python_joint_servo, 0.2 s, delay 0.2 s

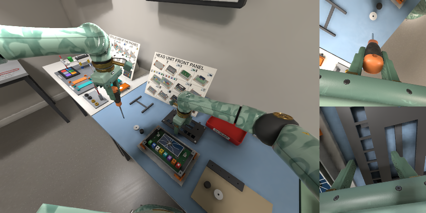R joints 74 15 -90 71 100 -94 31, 513 -72 22, -1 -1 -100, 83 -56 0, 73. L joints 118 43 -112 97 135 -98 157, 498 237 252, 0 -1 -100, -98 21 0, 31. Torso joints 355. Base. Camera 140 8 573, 69 7 -72, 10 -100 0
right.servo_j([1.290, 0.262, -1.566, 1.247, 1.741, -1.647, 0.536])
right.gripper.move(0.073)
left.servo_j([2.055, 0.757, -1.958, 1.691, 2.353, -1.704, 2.744])
left.gripper.move(0.031)
torso.move(0.355)
base.move(0.000, 0.000, 0.000)

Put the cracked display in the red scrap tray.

right.servo_j([1.322, 0.275, -1.561, 1.284, 1.783, -1.688, 0.570])
left.servo_j([2.057, 0.758, -1.958, 1.693, 2.353, -1.704, 2.745])
left.gripper.move(0.000)
